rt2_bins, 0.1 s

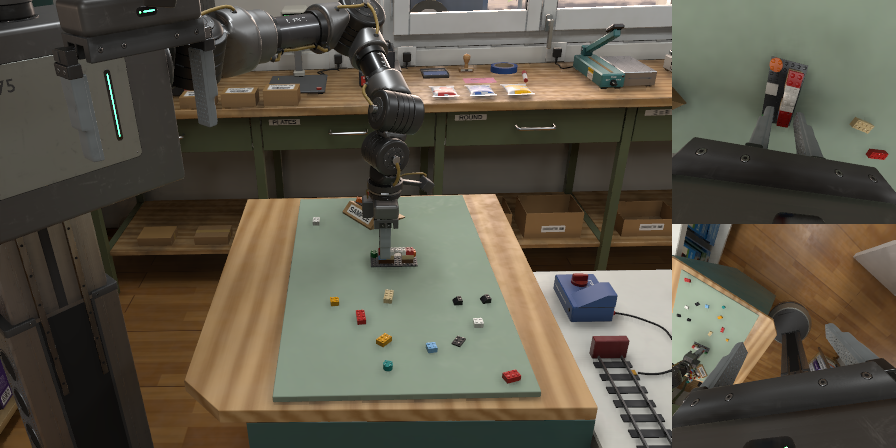R 456 -39 1362, 0 0 -100, 0 -100 0, 110. L 251 537 908, 0 0 -100, 68 -73 0, 29. Base. Camera 970 -315 1545, -63 63 -46, 72 70 -3

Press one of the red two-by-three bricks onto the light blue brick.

0 128 128 128 128 128 128 0 128 128 128 128 128 128 195 128 128 128
